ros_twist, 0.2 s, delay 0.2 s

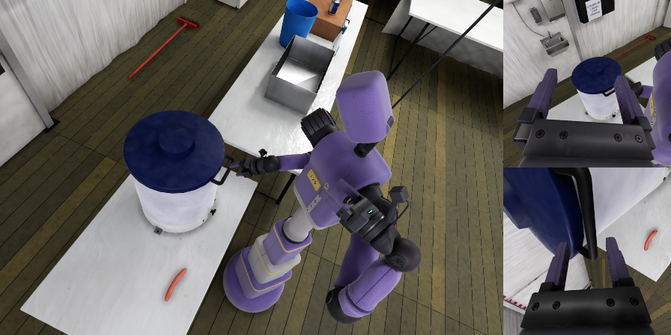R 205 -280 535, 56 -45 -69, -49 49 -72, 43. L 197 103 1042, 28 -96 -7, -91 -25 -33, 68. Camera 568 276 1552, -35 -44 -82, -91 38 18

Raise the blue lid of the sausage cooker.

right_twist: {linear: {x: 0.046, y: -0.039, z: -0.059}, angular: {x: -0.02, y: 0.01, z: -0.01}}
right_gripper: {position: 0.032}
left_twist: {linear: {x: 0.000, y: 0.000, z: 0.000}, angular: {x: 0.00, y: 0.00, z: 0.00}}
left_gripper: {position: 0.068}
